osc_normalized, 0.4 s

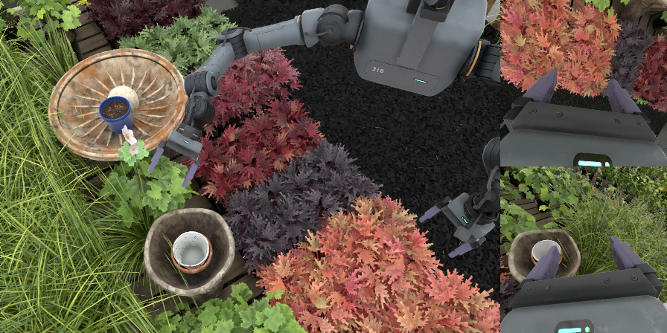R 651 -549 1214, 91 -12 -39, 9 -88 47, 94. L 607 175 1293, 14 -24 -96, -58 -80 12, 94. Camera 1124 -131 2287, -47 -17 -87, -34 94 0

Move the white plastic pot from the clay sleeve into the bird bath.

[0.278, 0.133, -0.426, 0.258, 0.068, -0.385, -1.00, 0.000, 0.000, 0.000, 0.000, 0.000, 0.000, -1.00]
